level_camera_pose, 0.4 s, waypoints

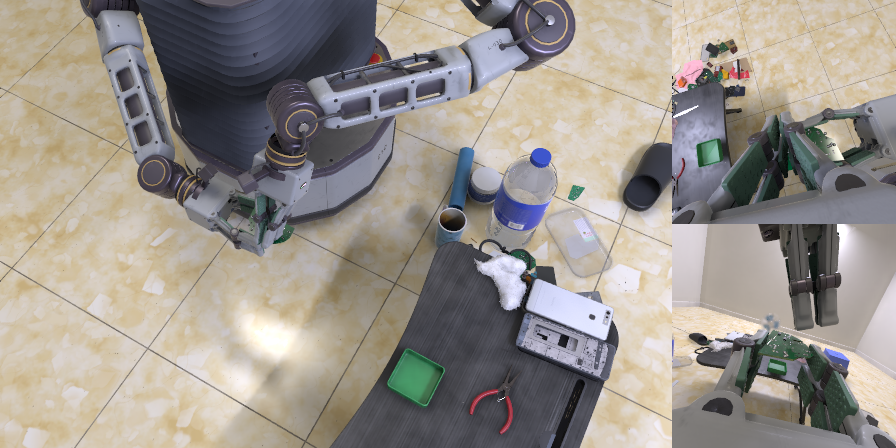R -145 1008 573, 86 -1 -52, -52 -1 -86, 51. L -128 948 537, -24 89 -38, -86 -2 51, 3. Camera 1500, -1 86 50, 100 2 0
R464752393586499448448499414051 L468737384476589462414498551003

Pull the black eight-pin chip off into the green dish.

R464752393586499448448499414041 L473737381476589462414498550000
